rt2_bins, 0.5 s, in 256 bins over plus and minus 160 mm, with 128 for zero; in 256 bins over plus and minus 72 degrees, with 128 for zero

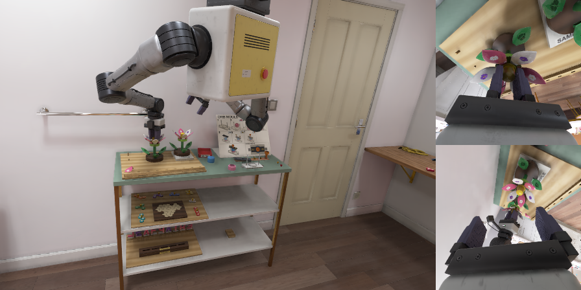R 408 -225 1024, 39 26 -88, -92 7 -38, 94. L 493 -21 867, 0 0 -100, -93 -36 0, 22. Base. Camera -567 759 1280, 59 -74 -32, -76 -64 8

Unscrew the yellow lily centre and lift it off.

0 128 128 128 128 128 128 0 128 128 128 128 129 234 255 128 128 128
